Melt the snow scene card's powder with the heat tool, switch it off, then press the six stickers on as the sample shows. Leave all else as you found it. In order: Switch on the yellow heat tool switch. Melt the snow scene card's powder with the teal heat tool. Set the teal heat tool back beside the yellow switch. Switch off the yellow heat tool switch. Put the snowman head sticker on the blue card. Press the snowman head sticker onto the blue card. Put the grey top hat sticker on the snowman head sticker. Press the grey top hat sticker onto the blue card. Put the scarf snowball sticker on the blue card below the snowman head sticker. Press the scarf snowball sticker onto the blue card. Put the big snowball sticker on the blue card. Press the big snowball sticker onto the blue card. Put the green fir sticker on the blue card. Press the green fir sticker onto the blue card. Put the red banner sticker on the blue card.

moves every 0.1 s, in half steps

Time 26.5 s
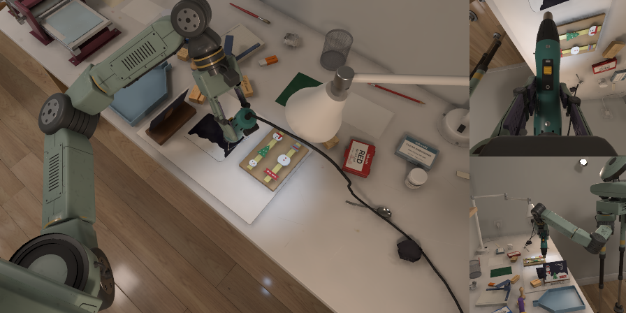C562 R496665359533581451583500556039e402660363

R492524545e486480496
R489528560
R489528557
R491530556
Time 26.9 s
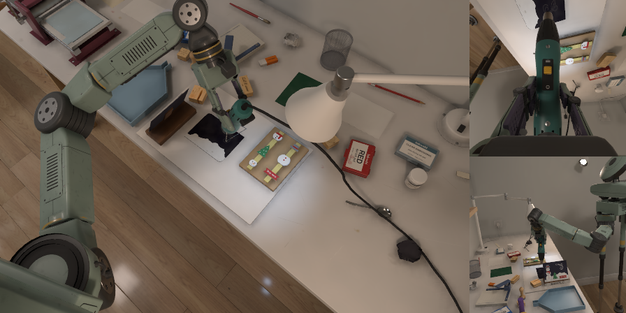C562 R494671370533581451583500556039e401659363

R491528550e503496500
R494516531e496482498
R497504510e493482498
Re496490498
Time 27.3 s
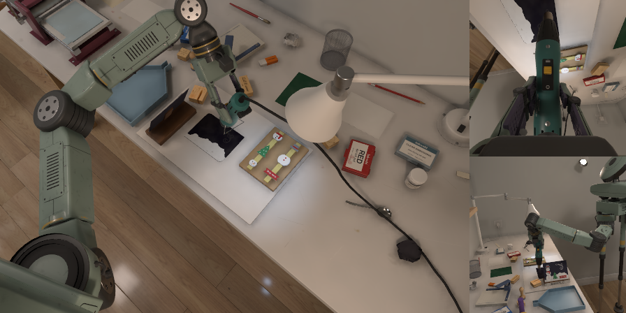C562 R493675377533581451583500556039e401657363

R500498497
R502498499
R500496497
R500498497
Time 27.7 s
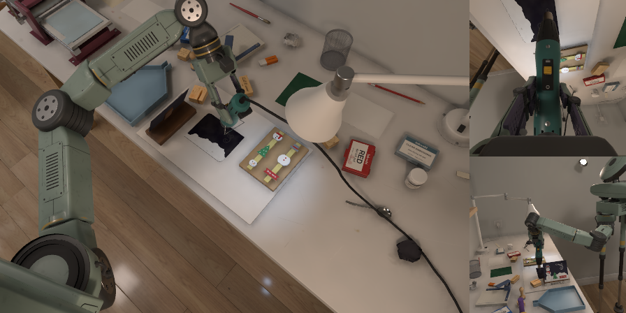C562 R493675376533581451583500556039e400656362

R500500497
hold
R502498499
R502498499
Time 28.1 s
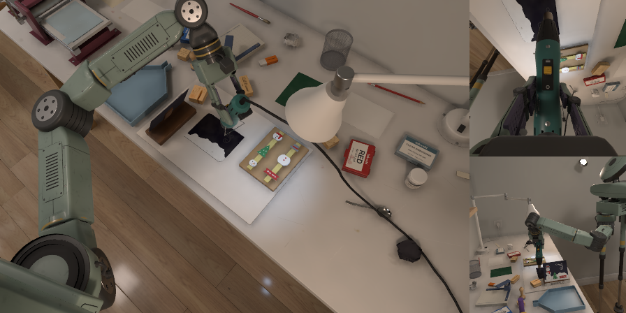C562 R494675376533581451583500556039e400657362

R502498496
hold
hold
R502498499
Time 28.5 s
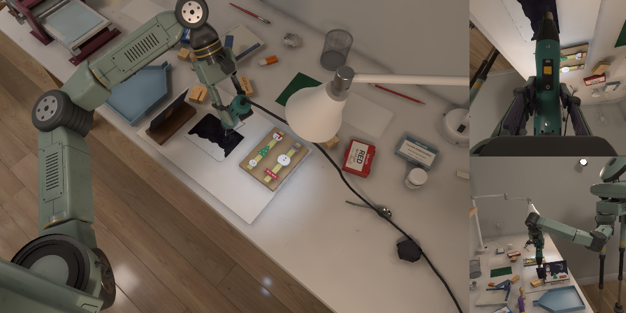C562 R494675375533581452583500556039e400657362

hold
R500498497
R500498497
hold
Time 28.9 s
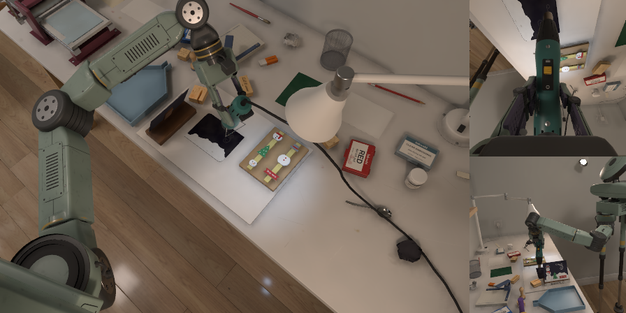C562 R494675375533581451583500556039e400657362

R502498499
R503498498
hold
R502500499
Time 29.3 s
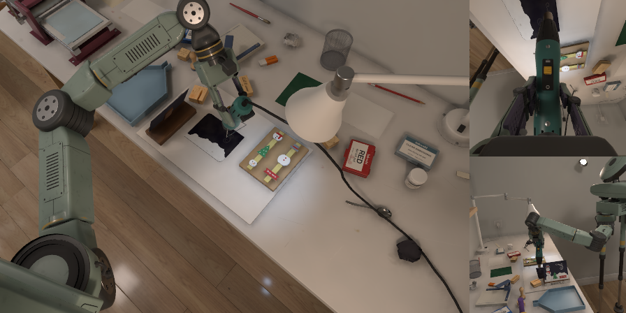C562 R495675375533581451583500556039e401657363

R502500499
R502498499
R502498499
R503498500
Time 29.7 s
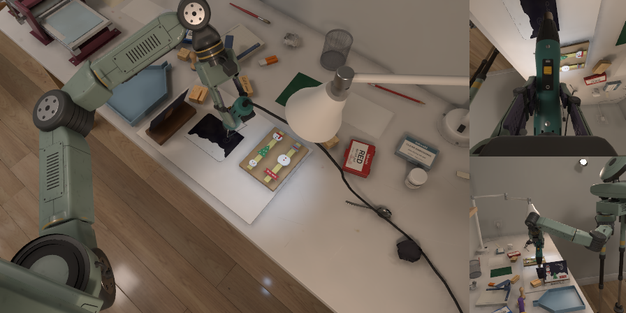C562 R495675374533581451583500556039e401657363

R503498500
R502498499
R503498498
hold
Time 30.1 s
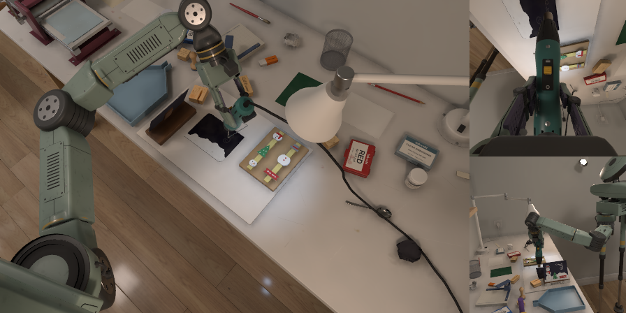C562 R496675374533581451583500556039e401657363

R502498499
R502498499
R503498498
hold
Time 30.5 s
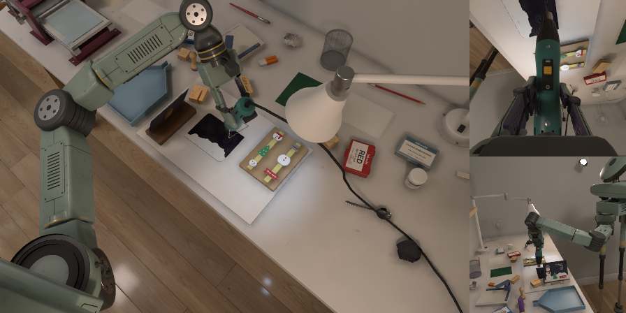C562 R496675374533581451583500556039e402657363

R502498499
R503498500
R504498499
hold
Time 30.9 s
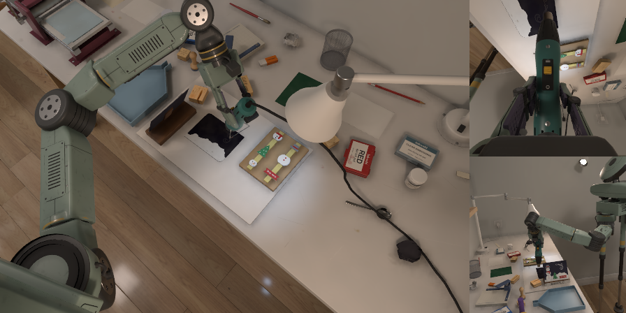C562 R497675373533581451583500556039e402656363

R500498497
R500498497
hold
R502500499
